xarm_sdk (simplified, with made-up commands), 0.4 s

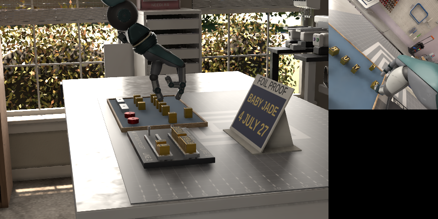R 76 -628 80, 0 0 -100, 0 -100 0, 17, tips 15 24 124, 16 70 125, 6 43 74. Base. Camera -1269 -356 348, 96 -18 -22, -19 -98 -2
arm.set_servo_cartesian([75.6, -627.9, 80.3, 179.8, -0.1, -0.2])
arm.set_gripper_position(151)
arm.move_thumb(14.7, 24.3, 124.1)
arm.move_index(15.5, 69.6, 125.2)
arm.move_middle(6.2, 43.3, 73.9)
base.move(0.0, 0.0, 0.0)

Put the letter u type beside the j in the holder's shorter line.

arm.set_servo_cartesian([74.8, -627.9, 80.3, 179.8, -0.1, -0.2])
arm.set_gripper_position(152)
arm.move_thumb(14.9, 23.6, 124.1)
arm.move_index(15.5, 69.3, 125.2)
arm.move_middle(6.2, 43.5, 73.5)
base.move(92.8, -0.1, 0.0)
